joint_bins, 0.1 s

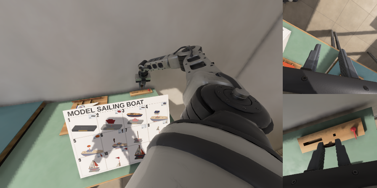R joints 96 71 -122 68 -93 51 -135, 475 -596 914, 25 -23 -94, -69 -72 0, 23. L joints 118 66 -90 118 -67 107 34, 341 270 1172, 0 0 -100, 37 93 0, 38. Torso joints 467. Base. Head -54 39. Camera 91 -69 1352, 46 -62 -63, -80 -59 0

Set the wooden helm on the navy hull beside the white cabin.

137 129 130 146 117 147 162 0 128 128 128 128 128 128 128 88 128 128 128 128 128 128
